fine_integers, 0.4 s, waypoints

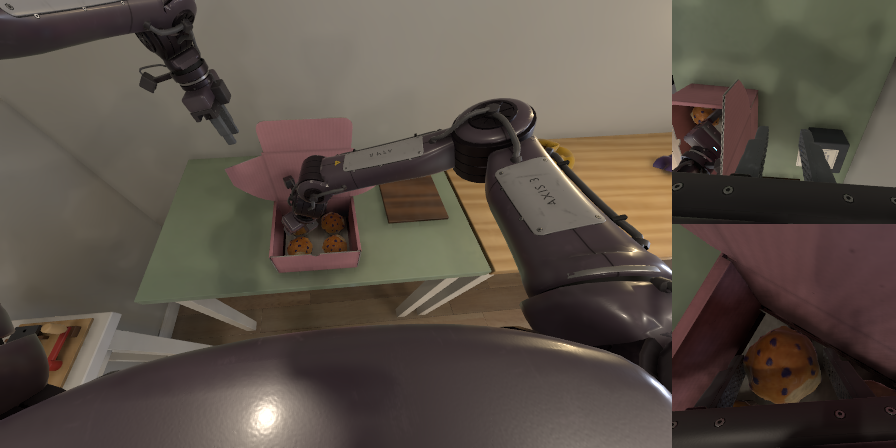R 511 69 53, 32 22 -92, 56 -83 -1, 79. L 635 204 296, 0 -17 -99, 100 -1 0, 31. Base. Head -6 57. Camera 127 -5 645, 53 -5 -84, -10 -100 0
51137,6874,5292,-28364,-8616,-5726,7900,63454,20388,29568,21446,21205,-1859,3105,0,0,0,-979,10004

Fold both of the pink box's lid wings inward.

50818,6346,13702,-28196,-8988,-5840,7898,63427,20405,29594,21442,21211,-1835,3105,9,5,1,-974,10004
